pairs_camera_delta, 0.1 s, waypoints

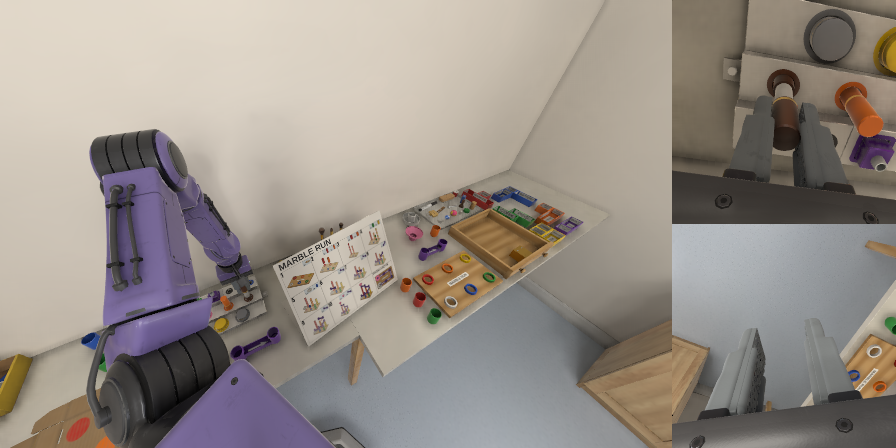R 488 235 242, -1 74 67, -91 -28 30, 33. L -320 216 771, 0 74 67, -88 32 -36, 20. Base. Head 35 42. Camera 774, 0 -74 -67

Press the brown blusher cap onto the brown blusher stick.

R: position x=+0 y=+0 z=+1 rotation rx=+0.0 ry=+0.0 rz=+0.1 | L: position x=+0 y=+27 z=+24 rotation rx=+0.0 ry=+0.1 rz=-0.1 grip=-20 | base forward=+0 left=+0 turn_left=+0.0 | head pan=-0.1 tilt=+0.0
